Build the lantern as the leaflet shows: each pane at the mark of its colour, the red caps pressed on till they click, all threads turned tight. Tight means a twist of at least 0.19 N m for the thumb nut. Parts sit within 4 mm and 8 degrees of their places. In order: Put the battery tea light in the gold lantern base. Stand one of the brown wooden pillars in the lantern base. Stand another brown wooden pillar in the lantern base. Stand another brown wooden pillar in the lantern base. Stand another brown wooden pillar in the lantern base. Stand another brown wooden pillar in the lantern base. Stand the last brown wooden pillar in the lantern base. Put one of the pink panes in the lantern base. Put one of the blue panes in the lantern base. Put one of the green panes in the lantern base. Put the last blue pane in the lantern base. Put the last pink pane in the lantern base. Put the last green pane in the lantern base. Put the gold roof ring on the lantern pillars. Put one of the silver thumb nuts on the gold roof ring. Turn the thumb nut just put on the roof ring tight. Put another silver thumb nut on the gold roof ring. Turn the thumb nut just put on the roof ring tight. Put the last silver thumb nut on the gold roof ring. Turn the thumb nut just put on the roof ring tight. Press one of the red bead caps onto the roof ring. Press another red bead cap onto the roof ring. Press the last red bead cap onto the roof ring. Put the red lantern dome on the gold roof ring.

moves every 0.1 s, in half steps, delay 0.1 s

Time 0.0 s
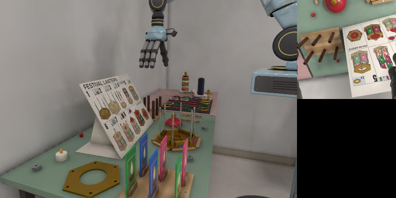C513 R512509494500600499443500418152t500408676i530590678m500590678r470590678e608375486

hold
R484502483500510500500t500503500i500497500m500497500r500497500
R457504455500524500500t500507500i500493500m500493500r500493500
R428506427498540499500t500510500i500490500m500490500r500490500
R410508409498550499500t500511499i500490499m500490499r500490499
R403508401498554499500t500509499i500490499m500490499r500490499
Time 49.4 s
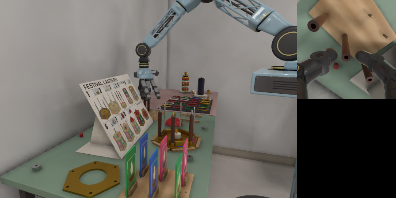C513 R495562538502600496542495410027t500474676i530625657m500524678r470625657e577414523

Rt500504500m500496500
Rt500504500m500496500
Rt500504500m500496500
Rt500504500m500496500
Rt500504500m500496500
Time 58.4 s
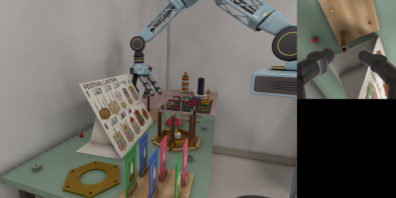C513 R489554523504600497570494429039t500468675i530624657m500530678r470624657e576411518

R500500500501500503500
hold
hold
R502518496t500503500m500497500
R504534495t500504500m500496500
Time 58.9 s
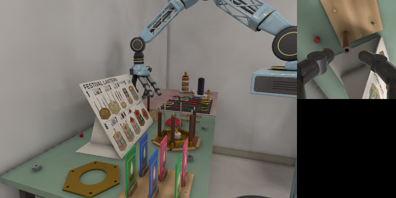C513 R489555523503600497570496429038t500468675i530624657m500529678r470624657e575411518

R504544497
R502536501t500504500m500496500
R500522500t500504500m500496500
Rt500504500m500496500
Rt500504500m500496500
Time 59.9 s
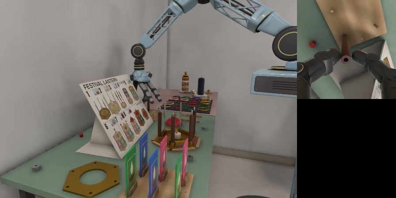C513 R490563522503600497570496429015t500480676i530624657m500517678r470624657e573415519

Rt500505500m500495500
Rt500502499m500496498
Rt500506497i500495504m500489495r500495504
Rt500510495i500493506m500483492r500493506
Rt500511495i500492506m500483492r500493506
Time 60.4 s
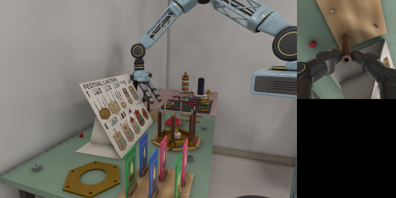C513 R490563522503600497570496429010t500482676i530621660m500515678r470621660e573415519

Rt500511496i500492506m500482493r500492506
Ri500492506r500492506
Ri500492505r500492506
R502494501i500492505r500492505
R506466496i500492505r500492505
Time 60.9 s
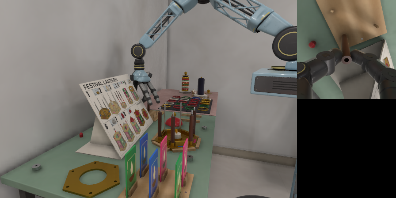C513 R490563522503600497570495429009t500482676i530608669m500515678r470609669e573415519

R514436489i500492505r500493504
R545424466i500492505r500493504
R576434441i500491504r500494503
R593444424
R597448420i500496502r500496502
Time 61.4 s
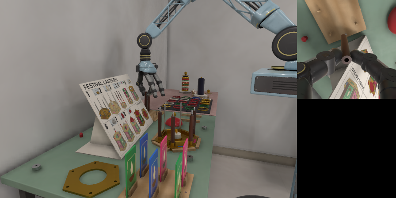C513 R503547512502600497570496429009t500482676i530596675m500514678r470599674e585398512

R595450416
R588450411r500497501
R580448405
R572448399
R563446395r500499500
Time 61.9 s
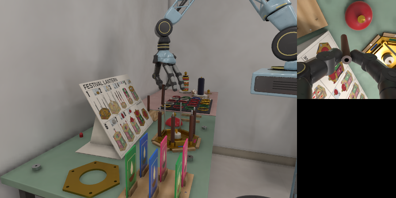C513 R525534490502600498570497429009t500482676i530595676m500514678r470596676e602380496

R556446390
R550448389
R547456396
R534476419
R522494444
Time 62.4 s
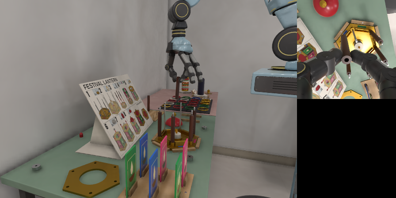C513 R537523464503600498570497429009t500482676i530595676m500514678r470595676e615371479

R509504471
hold
hold
hold
R500500500498500499500
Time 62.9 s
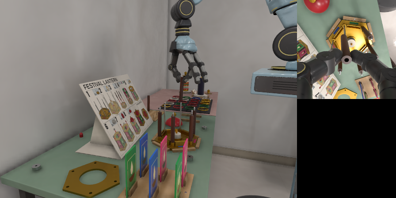C513 R539523460503600497570496429009t500482676i530595676m500514678r470595676e615371478

R499504497496500498500
R496508498495500496500
R496512498
R500512500
R503512499
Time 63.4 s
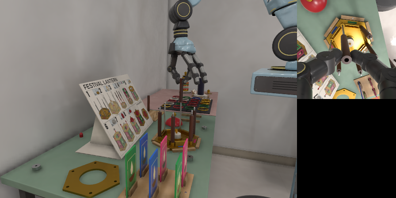C513 R538525460506600495570492429009t500482676i530595676m500514678r470595676e612372481

R502510501
R500508500
hold
hold
hold
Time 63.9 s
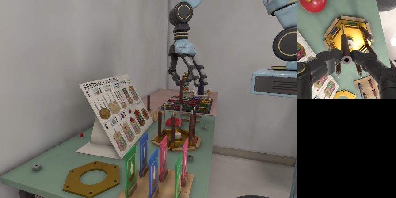C513 R539527460505600495570493429009t500482676i530595676m500514678r470595676e611373481

R499526502
R499552502e456518513
R500566500e447524515
R499560497e450524512
R501552498e456524513
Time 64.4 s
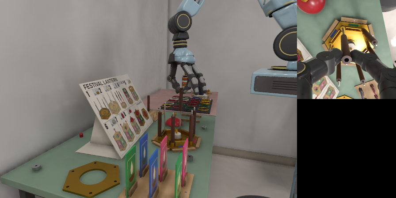C513 R538538460506600495570492429009t500482676i530595676m500514678r470595676e602377484

R499548502e460522510
R500546500e462520506
R500544500e463520503
R500542500e463520503
R502540501e466520502
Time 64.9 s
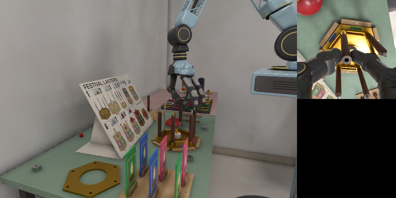C513 R538550460506600495570492429009t500482676i530595676m500515678r470595676e591383486

R500540500e467520500
R502536501e470520499
R500522500500498500500e481512498
R502508501
hold
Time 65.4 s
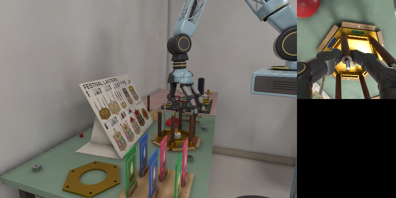C513 R538558460506600495570492429009t500482676i530595676m500515678r470595676e585387486

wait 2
Rt500506498m500491496
R500502500t500501500m500499500
Rt500499500m500501500
R500500500
R500498500t500499500m500500499
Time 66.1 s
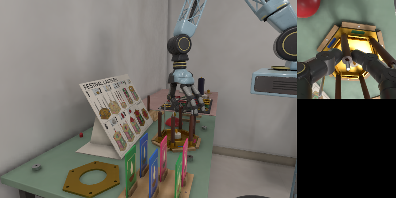C513 R538558460506600495570492429013t500481676i530595676m500517679r470595676e585387486

R500490500t500498500m500500499
R500460500t500495500i500502499m500505500r500502499
R499428506t500490500i500515492m500510500r500514492
R495404533500504500500t500489500i500517491m500512500r500520489
R491402562500506500500i500516490r500518490
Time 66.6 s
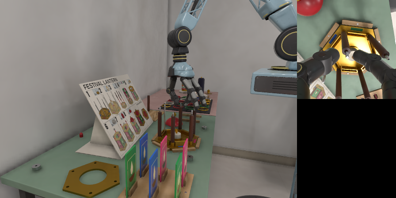C513 R538545462505600495570493429029t500473676i530607671m500525678r470606670e596380486

R484424594500508500500i500514490r500513491
R480452617500510500500i500512490r500511491
R476480630500512500500i500510492
R474494636500512500500r500506495
R471504632502512501500
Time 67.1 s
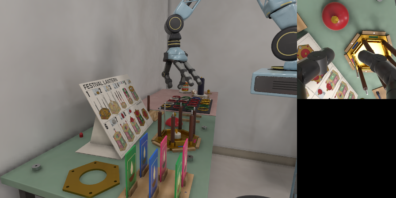C513 R532534490504600494564493423038t500468676i530624658m500530678r470623658e607378496

R465512630502510501500i500501499
R457518628504510502500
R450522625504512502500
R446528618504512502500e459548554
R440532613502510501500e455554554
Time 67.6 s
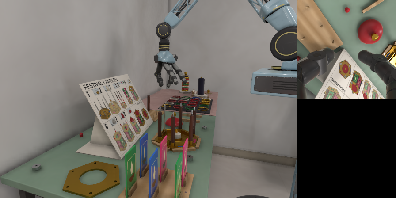C513 R521538522503600495556494417038t500468676i530625657m500530678r470624657e601388512

R436538612502510501500
R433540610504512502500
R435544604504510502500
R440546595504510502500
R454546569
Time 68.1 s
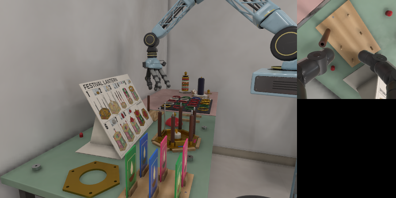C513 R505549549503600495548494413038t500468676i530625657m500530678r470624657e589406527

R472542540504504502500
R487526514
hold
hold
R500498500
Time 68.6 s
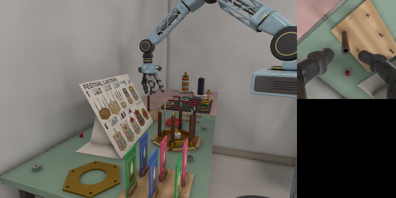C513 R501554554503600496547495412038t500468676i530625657m500530678r470624657e585412529

hold
R500510500t500504500m500497500
R499526497t500505500m500495500
R499540497t500505500m500495500
R498542499t500505500m500495500
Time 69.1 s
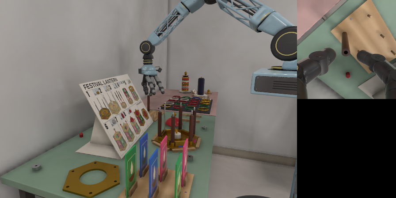C513 R501559554502600496547495412030t500472676i530625657m500526678r470624657e584414530

R500530500t500505500m500495500
Rt500505500m500495500
R500502500t500505500m500495500
Rt500505500m500495500
Rt500505500m500495500
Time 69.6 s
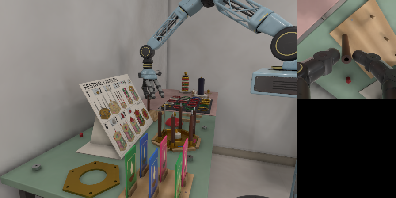C513 R501563554502600496547495412017t500479676i530625657m500519678r470624657e582416531

Rt500505500m500495500
Rt500501500m500499500
Rt500504498i500498502m500493497r500498502
Rt500508496i500493506m500486494r500494505
R501494498t500511495m500482492r500493506
R502466492i500492506r500492506
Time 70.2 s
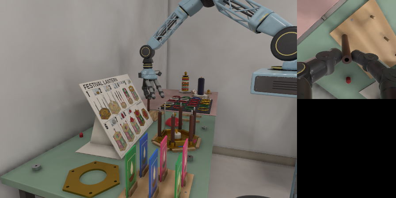C513 R501563554502600496547495412011t500482675i530621660m500516678r470621660e582416531

R503436479t500511496i500492506r500492506
R512426442500498500500i500492506r500492506
R518436400500496500500i500492505r500492505
R521448375500494500500i500492505r500492505
R523454372500494500500i500492505m500483493r500492505
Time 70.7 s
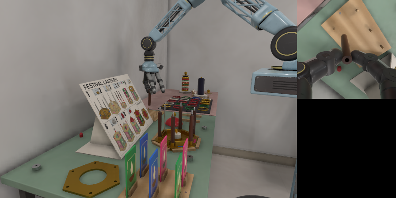C513 R504549540502600497548496412010t500482675i530609669m500516678r470609669e588401520

R525458372498494499500i500492505r500492505
R523458372498494499500i500492504r500492504
R524456370499494497500
R524456370499494497500t500510496i500496502r500495502
R523458372498494499500i500496502r500496502
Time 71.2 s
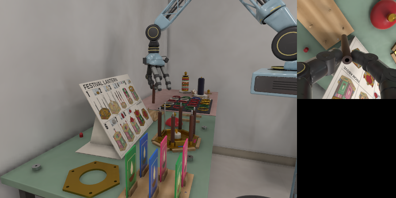C513 R510538507502600497553497415010t500482675i530598675m500516678r470598675e594388503

R524458374498494499500
R523458372498494499500
R523458372498494499500
R522462373498494499500
R522468382
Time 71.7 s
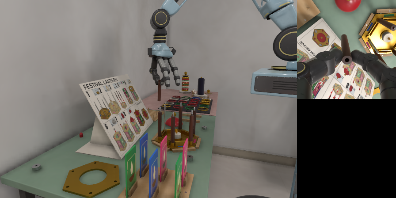C513 R517527475502600497557497418010t500482675i530595677m500516678r470594677e600378487

R517486407496496498500e504488458
R510502436e494496475
R503506470498498499500e491502491
hold
R502500501
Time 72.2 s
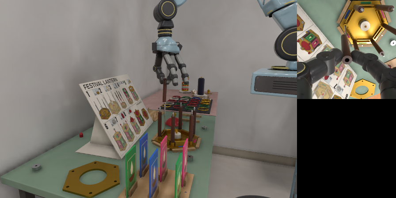C513 R520525457502600497559496419010t500482675i530595677m500516678r470594677e601377480

hold
hold
R501502498499500497500
R499506497497500496500
R499510497495500496500
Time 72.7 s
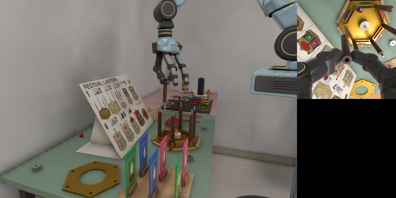C513 R520525457504600496559495419010t500482675i530595677m500516678r470594677e600377481

R499512497
R501512498
R500512500
R500510500
R500506500
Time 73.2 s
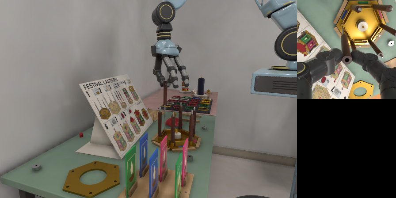C513 R520528457505600494559493419010t500482675i530595677m500516678r470594677e597379483

R500502500
hold
hold
hold
R502504501
R502524501
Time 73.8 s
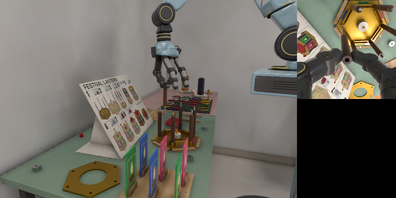C513 R520529457505600494559493419010t500482675i530595677m500516678r470594677e597379483

R499546502
R497560501
R500558500
R503552499
R502546501
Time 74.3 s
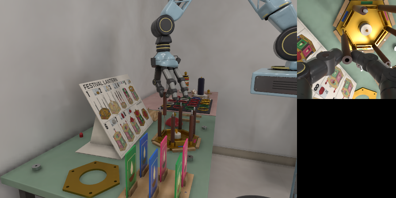C513 R520542457505600494559492419010t500482675i530595677m500516678r470594677e588385485

R502544501
R500540500
R500540500
R499540502
R500538500
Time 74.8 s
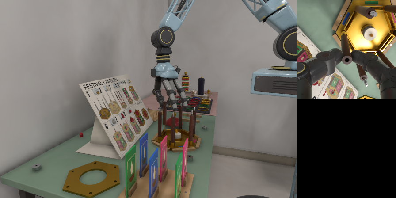C513 R520553457505600494559492419010t500482675i530595677m500516678r470594677e580390486

R500534500
R500520500
R500508500
hold
hold
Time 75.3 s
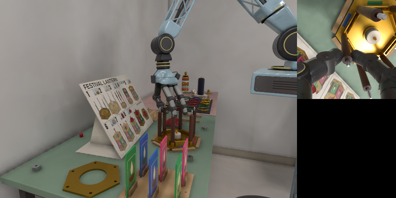C513 R520558457505600494559493419010t500482675i530595677m500516678r470594677e577393486

Rt500505499m500491497
R502502501t500499500m500499500
Rm500501500
R500500500
R500498500t500499500m500501500
R500490500
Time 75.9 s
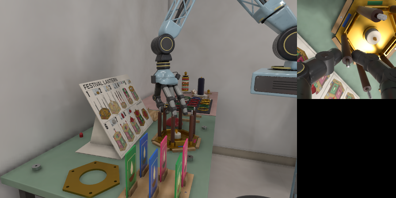C513 R520558457505600494559493419014t500481675i530595677m500518678r470594677e577393486

R500460500t500495500i500502499m500505500r500502499
R500424500t500494500i500516491m500506500r500516492
R500392491500498500500i500517491m500505500r500517491
R498380477498496499500i500516490r500516490e575448478
R493394444499488497500i500516489r500513490e556460466
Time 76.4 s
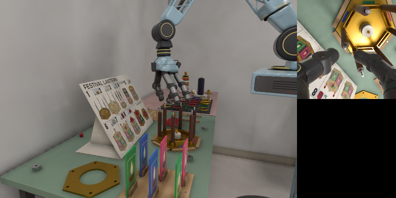C513 R520538455504600494560493420025t500475676i530611668m500523678r470610668e590383484

R491422412499482497500i500513490r500513490
R488466384499476497500i500509492r500511492
R487504372499474497500
R488530366498472499500i500504497r500502498
R487538368498472499500
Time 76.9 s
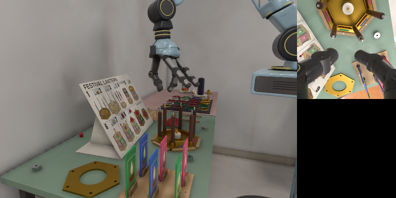C513 R517531427507600495574492434026t500474676i530620661m500523678r470623659e586383474

R488540371498474499500r500502498
R488540371498474499500i500502498r500504496
R486540370497474501500
R488540371497474501500
R488542375497474501500r500503497
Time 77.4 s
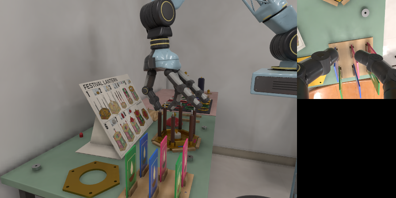C513 R514541395509599496588490453026t500474676i530625657m500523678r470622660e568396460

R490546385499476502500
R493546417499482502500e458544443
R497540450499490502500r500503497e472532460
R498524481497496501500e486516482
Re497504496
